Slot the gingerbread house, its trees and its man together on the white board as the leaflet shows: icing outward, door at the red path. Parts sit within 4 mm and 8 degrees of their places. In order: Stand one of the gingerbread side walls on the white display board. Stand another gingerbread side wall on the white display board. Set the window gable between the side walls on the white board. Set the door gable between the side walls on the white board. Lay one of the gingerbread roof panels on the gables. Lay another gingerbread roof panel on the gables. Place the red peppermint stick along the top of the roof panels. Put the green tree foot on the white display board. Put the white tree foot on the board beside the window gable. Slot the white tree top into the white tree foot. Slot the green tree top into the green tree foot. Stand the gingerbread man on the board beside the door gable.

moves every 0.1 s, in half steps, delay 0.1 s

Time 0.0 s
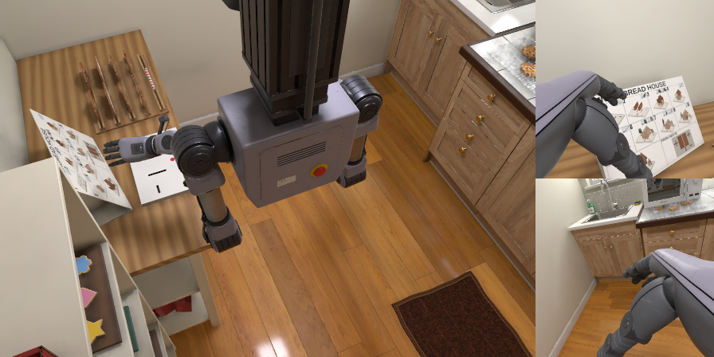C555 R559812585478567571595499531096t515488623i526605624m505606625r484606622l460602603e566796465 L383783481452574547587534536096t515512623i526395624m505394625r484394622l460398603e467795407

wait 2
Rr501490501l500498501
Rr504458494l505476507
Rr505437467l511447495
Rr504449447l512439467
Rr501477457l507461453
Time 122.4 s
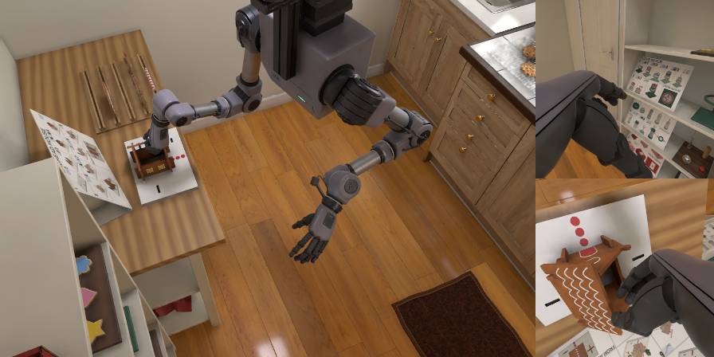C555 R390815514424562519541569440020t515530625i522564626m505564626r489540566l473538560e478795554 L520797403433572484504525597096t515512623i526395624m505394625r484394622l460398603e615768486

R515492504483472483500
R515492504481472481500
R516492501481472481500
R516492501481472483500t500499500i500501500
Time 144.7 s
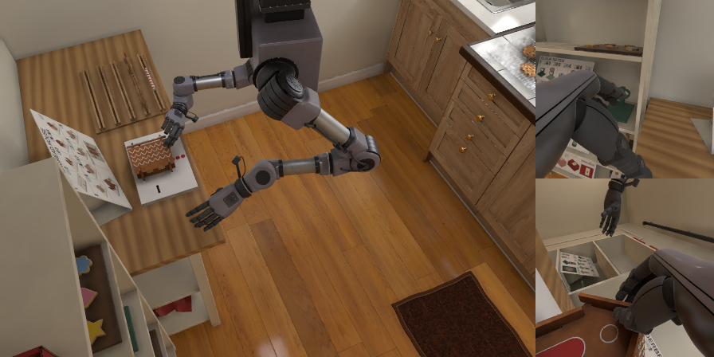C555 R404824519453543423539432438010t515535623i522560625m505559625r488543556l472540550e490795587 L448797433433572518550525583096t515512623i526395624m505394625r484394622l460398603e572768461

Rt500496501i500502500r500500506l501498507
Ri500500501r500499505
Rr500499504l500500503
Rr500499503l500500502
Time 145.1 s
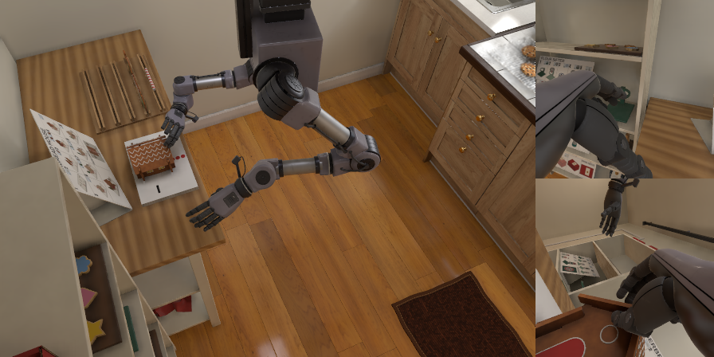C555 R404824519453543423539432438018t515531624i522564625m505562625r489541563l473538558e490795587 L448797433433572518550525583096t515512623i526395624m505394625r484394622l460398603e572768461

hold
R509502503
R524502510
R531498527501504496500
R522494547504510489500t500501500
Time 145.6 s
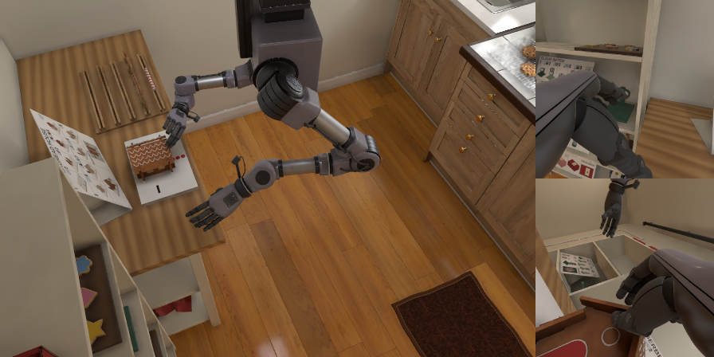C555 R408824521452543423539432437018t515530624i522563626m505562625r489540565l473538559e495794591 L448797433433572518550525583096t515512623i526395624m505394625r484394622l460398603e572768461

R501490567506516485500
R480488576507522481500
R467488580509524478500m500501500
R465486581510524476500
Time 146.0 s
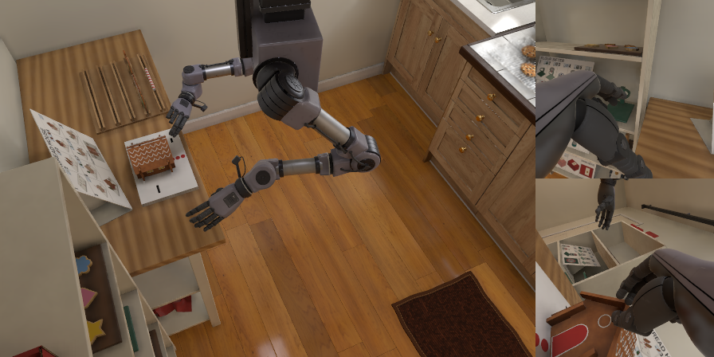C555 R407823534450552431523432431017t515531624i522563626m505562625r489540565l473538559e498790604 L448797433433572518550525583096t515512623i526395624m505394625r484394622l460398603e572768461

R463486583510526476500
R463486583510526476500
R463488581508526476500
R463488581509526478500
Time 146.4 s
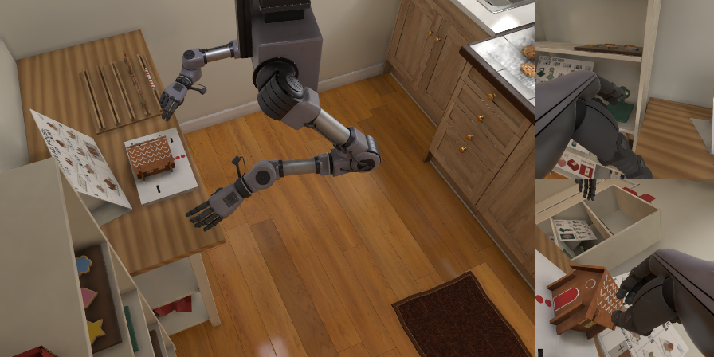C555 R400820553449567445497435424017t515531624i522563626m505563625r489540565l473538559e496781621 L448797433433572518550525583096t515512623i526395624m505394625r484394622l460398603e572768461

R461488583510526476500
R461488583510526476500
R461486583511526478500t500499500
R461488583511526478500
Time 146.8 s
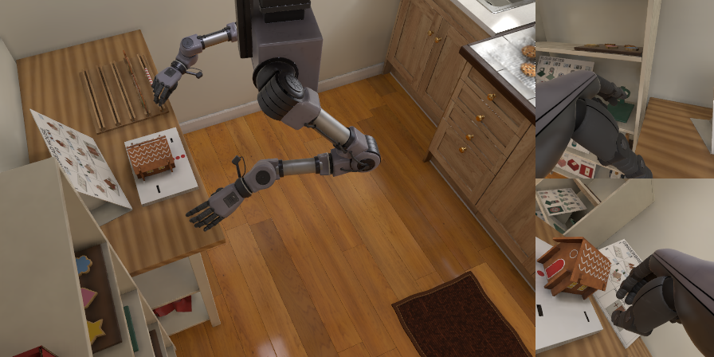C555 R391818572454579460471444423017t515531624i522563626m505563625r489540565l473538559e493770635 L448797433433572518550525583096t515512623i526395624m505394625r484394622l460398603e572768461

R461488583510526476500
R461488583510526476500
R461488583511526478500
R459488586512526476500
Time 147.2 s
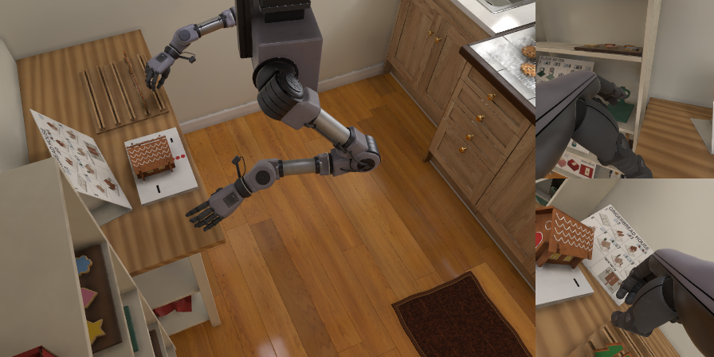C555 R384815591463589473448456427018t515530624i522563626m505563625r489540565l473538559e488760643 L448797433433572518550525583096t515512623i526395624m505394625r484394622l460398603e572768461

R459488584512526476500
R459490584512526476500
R461490585510526476500
R459490586510526476500
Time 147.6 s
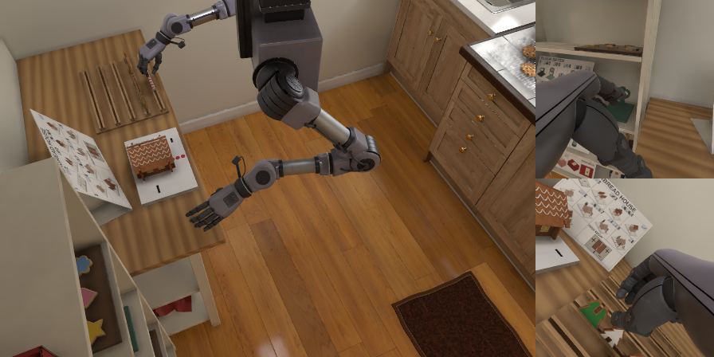C555 R375813610477596487428474436018t515530624i522563626m505563625r489540565l473538559e481755645 L448797433433572518550525583096t515512623i526395624m505394625r484394622l460398603e572768461

R459494584512524476500
R460498579513524478500
R464516575511522480500
R472546561507518483500
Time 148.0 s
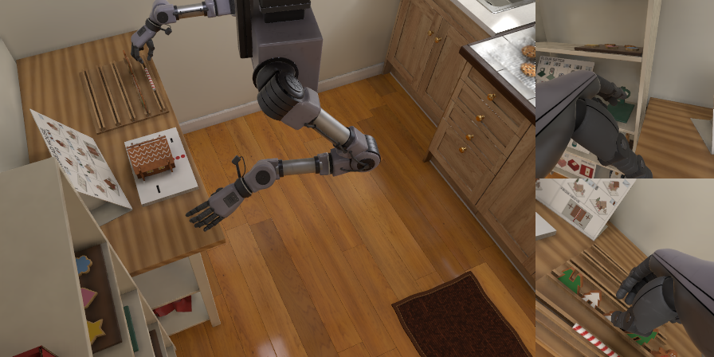C555 R367811629493600497414493450018t515530624i522563626m505563625r489540565l473538559e471758642 L448797433433572518550525583096t515512623i526395624m505394625r484394622l460398603e572768461

R482568537506512489500
R492580515503506495500
R499584504
R500582500
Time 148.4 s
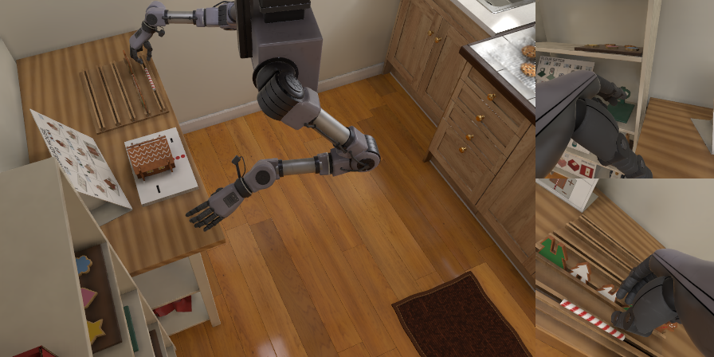C555 R363824639502600500409502459018t515530624i522563626m505563625r489540565l473538559e462766631 L448797433433572518550526583096t515512623i526395624m505394625r484394622l460398603e572768461

R500570498
R500552498
R500532500
R500514500
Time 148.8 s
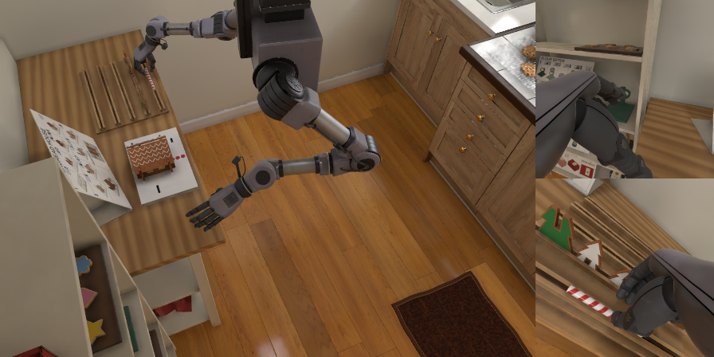C555 R363839639502600500409502459018t515530624i522563626m505563625r489540565l473538559e457771624 L448797433433572518550525583096t515512623i526395624m505394625r484394622l460398603e572768461

R500502500500500502500
hold
hold
R500516500
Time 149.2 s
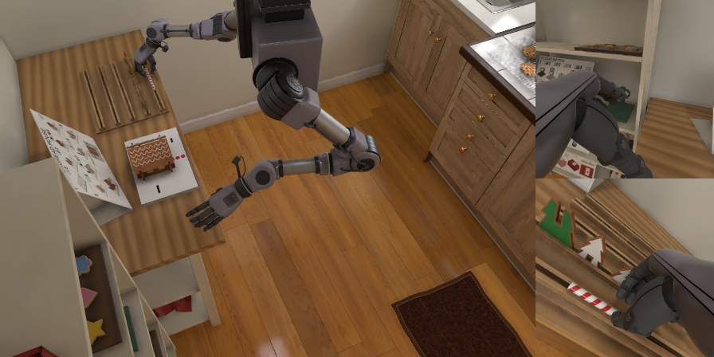C555 R363841639501600501409501459018t515530624i522563626m505563625r489540565l473538559e457771623 L448797433433572518550525583096t515512623i526395624m505394625r484394622l460398603e572768461

R500532500
R502534498
R502528498
R500516500
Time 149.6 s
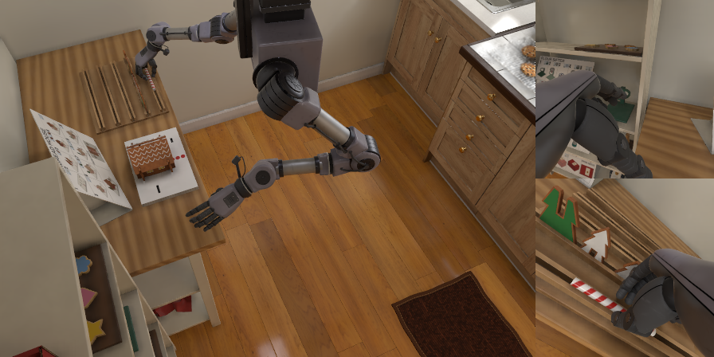C555 R363846639501600500409501459018t515530624i522563626m505563625r489540565l473538559e454772621 L448797433433572518550525583096t515512623i526395624m505394625r484394622l460398603e572768461

hold
hold
hold
Rt500502500i500497500m500499500
Rt500505500i499494500m500496500
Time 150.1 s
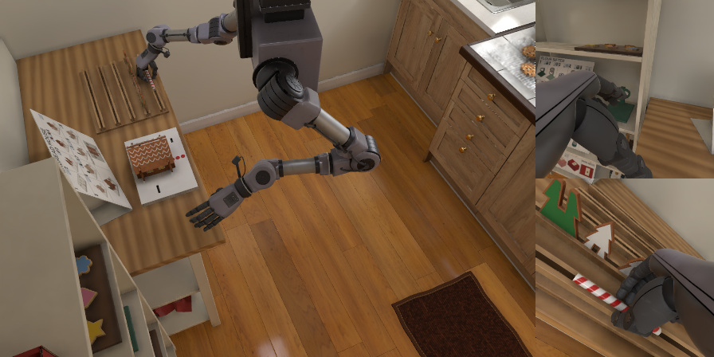C555 R363848639501600501409501459018t515530624i522563626m505563625r489540565l473538559e453772619 L448797433433572518550525583096t515512623i526395624m505394625r484394622l460398603e572768461

Ri499494500
Rt500505500i499493499m500495500
Rt500505500i499493499m500501500
Rt500502499i500497499m500498499
